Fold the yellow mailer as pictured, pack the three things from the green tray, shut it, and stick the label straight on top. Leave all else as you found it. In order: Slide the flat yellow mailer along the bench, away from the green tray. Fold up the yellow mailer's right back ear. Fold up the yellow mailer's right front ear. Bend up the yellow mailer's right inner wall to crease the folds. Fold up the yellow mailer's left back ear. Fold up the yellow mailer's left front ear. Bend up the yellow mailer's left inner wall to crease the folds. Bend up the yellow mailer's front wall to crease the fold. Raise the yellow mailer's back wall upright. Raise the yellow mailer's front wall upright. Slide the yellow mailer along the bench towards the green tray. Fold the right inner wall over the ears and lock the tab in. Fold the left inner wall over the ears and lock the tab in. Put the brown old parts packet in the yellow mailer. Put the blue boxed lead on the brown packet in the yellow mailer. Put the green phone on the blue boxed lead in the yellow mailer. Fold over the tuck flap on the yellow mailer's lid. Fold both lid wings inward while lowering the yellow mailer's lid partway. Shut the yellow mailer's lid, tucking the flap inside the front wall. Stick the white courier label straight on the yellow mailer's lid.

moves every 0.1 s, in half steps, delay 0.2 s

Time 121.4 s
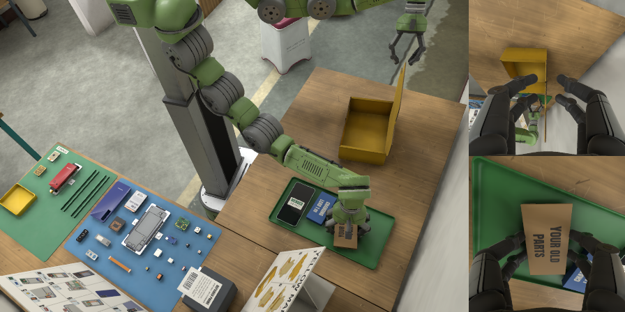C553 R538776372500600500402500520064t518461646i518541646m482540646r482460646e481714425 L605729500483587453595500467029t519523647i518477647m482478647r482523647e541690545

R509432573500504500500
R515454603500506500500
R520470618502508502500
R524474620502508502500
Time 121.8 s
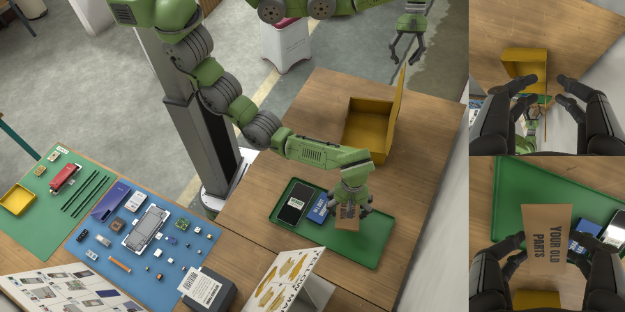C553 R540762383500600499402500522064t518461646i518541646m482540646r482460646e481715430 L605729500484587453595500467029t519523647i518477647m482478647r482523647e541690545

R528480620502508500500
R534484618502508500500
R541488617502506502500
R547492615502506500500
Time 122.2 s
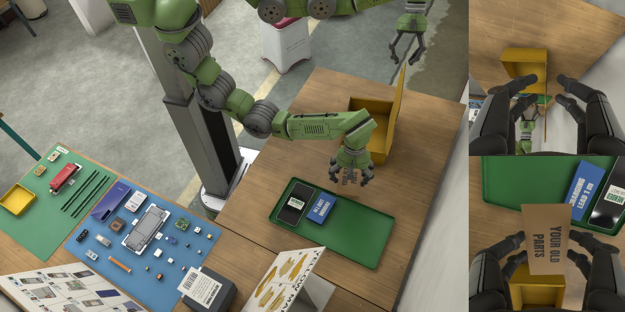C553 R547757409500600499404500528064t518461646i518541646m482540646r482460646e481718443 L605729500483587453595500467029t519523647i518477647m482478647r482523647e541690545

R549498613502506500500
R549500611502504500500
R547502611
R545504613502502498500
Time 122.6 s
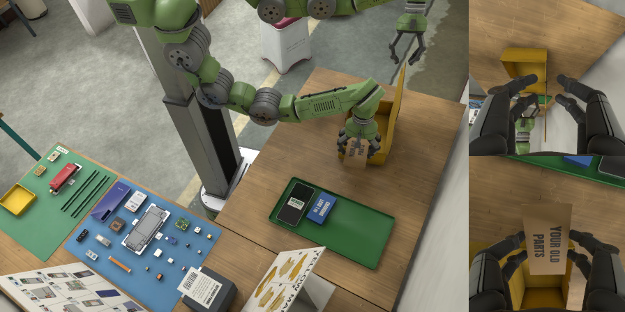C553 R557756434499600500405499532064t518461646i518541646m482540646r482460646e485716453 L605729500484587453595500467029t519523647i518477647m482478647r482523647e541690545

R543506613
R539504605
R522502566500500500500
hold
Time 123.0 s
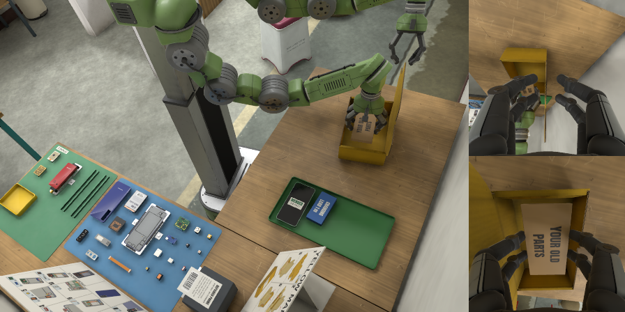C553 R568758459499600500406499533063t518461646i518541646m482540646r482460646e492712463 L605729500484587453595500467029t519523647i518477647m482478647r482523647e541690545

hold
hold
hold
hold
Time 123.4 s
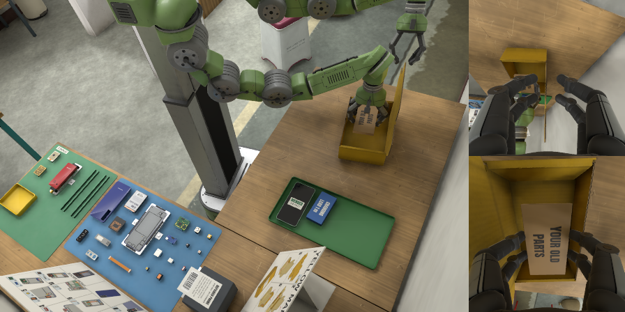C553 R570758464499600500406499533063t518461646i518541646m482540646r482460646e495711466 L606729501483586453595500467029t519523647i518477647m482478647r482523647e541690545

R496496500
hold
hold
hold
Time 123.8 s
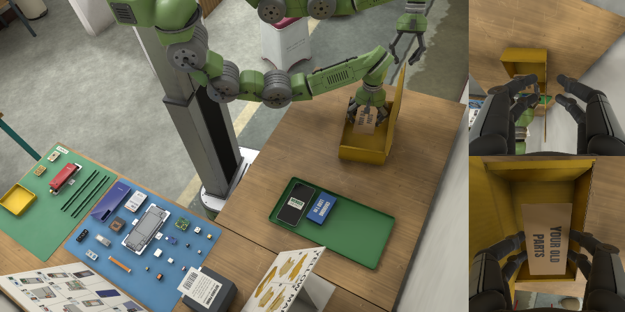C553 R570758464499600500406499533063t518461646i518541646m482540646r482460646e494711466 L606729501483586453595500467029t519523647i518477647m482478647r482523647e541690545

R502520496
R506542496
R504554496
R500558498
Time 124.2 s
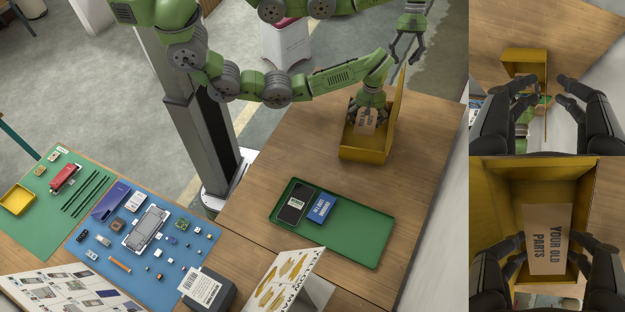C553 R571761464499600500406499533063t518461646i518541646m482540646r482460646e495711466 L605729500484587453595500467029t519523647i518477647m482478647r482523647e541690545

R496560500
R496558500
R496542500
R496526500
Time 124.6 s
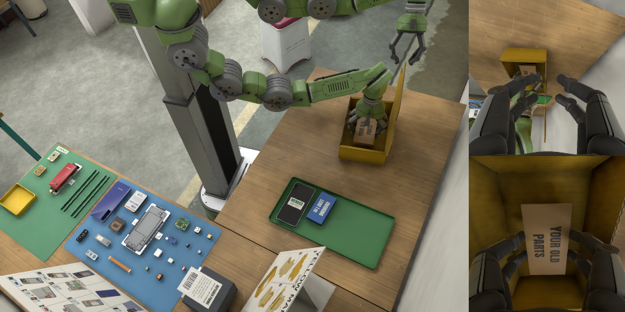C553 R571774464499600500406499533063t518461646i518541646m482540646r482460646e495715466 L606729500483586453595500467029t519523647i518477647m482478647r482523647e541690545

R496512500
R496504500
R496504500500500500500
hold
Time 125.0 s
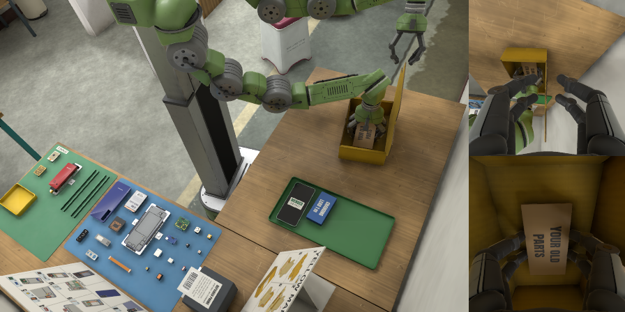C553 R572779464500600500406500533063t518461646i518541646m482540646r482460646e494716466 L605729500484586453595500467029t519523647i518477647m482478647r482523647e541690545

Rt500508499i500487498m500487498r500512498
Rt500503500i500495500m500495500r500504500
Rt500499500i500501500m500501500r500499500
Rt500499500r500499500
Rt500499500i500502500m500502500r500499500
Rt500498500i500502500m500502500r500498500
